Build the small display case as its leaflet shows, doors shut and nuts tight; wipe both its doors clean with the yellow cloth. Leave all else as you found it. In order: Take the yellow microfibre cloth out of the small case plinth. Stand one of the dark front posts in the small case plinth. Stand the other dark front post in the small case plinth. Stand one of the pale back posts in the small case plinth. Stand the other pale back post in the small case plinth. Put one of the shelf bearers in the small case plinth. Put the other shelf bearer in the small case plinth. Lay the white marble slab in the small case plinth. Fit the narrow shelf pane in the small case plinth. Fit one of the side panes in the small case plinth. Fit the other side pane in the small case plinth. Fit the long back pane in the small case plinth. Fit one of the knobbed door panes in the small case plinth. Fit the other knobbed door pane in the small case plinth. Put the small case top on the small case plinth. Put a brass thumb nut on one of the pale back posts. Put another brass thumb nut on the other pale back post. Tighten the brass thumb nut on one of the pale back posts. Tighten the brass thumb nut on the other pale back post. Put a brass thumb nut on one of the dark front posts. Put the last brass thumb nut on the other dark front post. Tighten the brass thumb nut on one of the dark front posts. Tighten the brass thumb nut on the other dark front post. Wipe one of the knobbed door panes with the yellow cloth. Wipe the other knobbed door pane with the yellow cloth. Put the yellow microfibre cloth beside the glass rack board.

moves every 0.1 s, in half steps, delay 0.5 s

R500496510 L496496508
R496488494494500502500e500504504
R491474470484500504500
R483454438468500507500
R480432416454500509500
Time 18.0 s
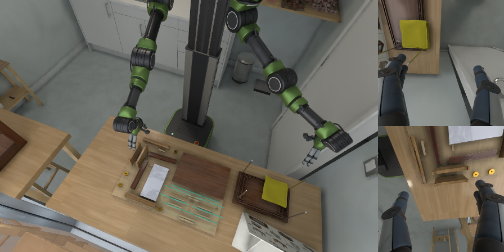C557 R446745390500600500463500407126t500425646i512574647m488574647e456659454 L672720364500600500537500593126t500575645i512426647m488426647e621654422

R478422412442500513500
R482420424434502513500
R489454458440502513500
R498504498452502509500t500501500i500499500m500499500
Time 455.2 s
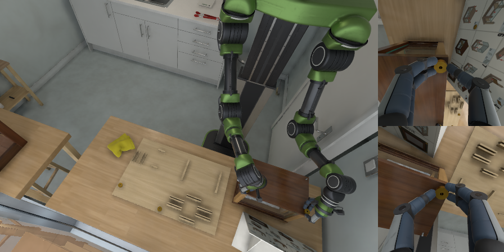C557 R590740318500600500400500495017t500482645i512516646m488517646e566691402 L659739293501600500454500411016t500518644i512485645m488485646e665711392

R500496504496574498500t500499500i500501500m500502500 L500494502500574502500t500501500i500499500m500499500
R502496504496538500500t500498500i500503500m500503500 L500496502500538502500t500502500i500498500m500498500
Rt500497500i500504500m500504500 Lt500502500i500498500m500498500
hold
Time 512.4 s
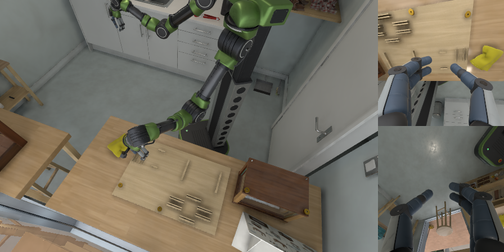C557 R382715611500600500578500438032t500475645i512524647m488524647e472690574 L454727355510599497414510550036t500527646i512474647m488474647e522699405

R504500498 L502502500
R502508500e496506500 L502508500e496506498
R502518500e496518500 L502518502e496518498
R502532500e496532500 L502532500e496532498
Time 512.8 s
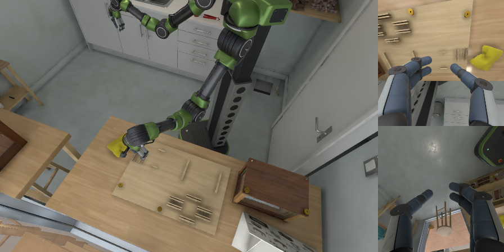C557 R382715611500600500578500438032t500475645i512524647m488524647e472690574 L454727356510599497414511550036t500527646i512474647m488474647e522699405

R502544500e496544500 L502544500e498544498
R502556500e498552500 L502558500e498552500
R502566500e500556498 L502566500e500556502
R504562500e500556500 L502562500e500556500
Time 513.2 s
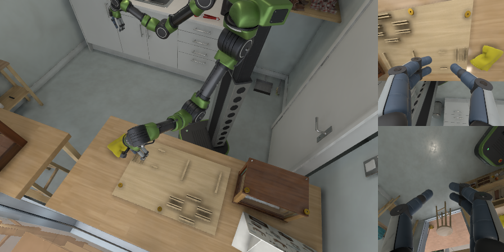C557 R382716611500600500578500438032t500475645i512524647m488524647e472691574 L454728356510599497414511550036t500527646i512474647m488474647e522699406

R504562500e500556500 L502560500e498556500
R504558500e498556500 L504558500e498556500
R502558500e498554500 L504558500e498556500
R502554500e496552500 L502554500e498554500
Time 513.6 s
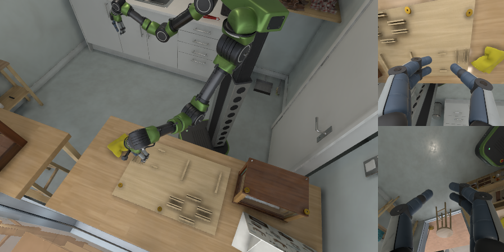C557 R382724611500600500578500438032t500475645i512524647m488524647e472697574 L454735356510599497414511550036t500527646i512474647m488474647e522706406

R502554500e496552500 L502554500e498552500
R502550500e496552500 L502552500e496552498
R502552500e498554500 L502554500e498554498
R502554500e498554500 L502554500e498554498
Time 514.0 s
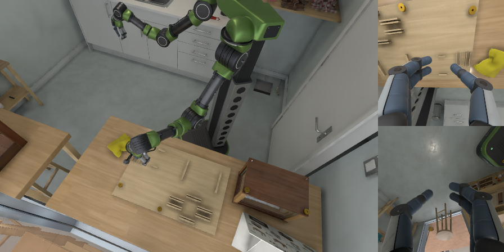C557 R382734611500600500578500438032t500475645i512524647m488524647e473707574 L454745356510599497414511550036t500527646i512474647m488474647e522715406

R502554500e498554500 L502554500e498554500
R504554500e498554500 L502554500e498554500
R504552500e498554500 L502554500e498554500
R504554500e498554500 L502554500e498554500
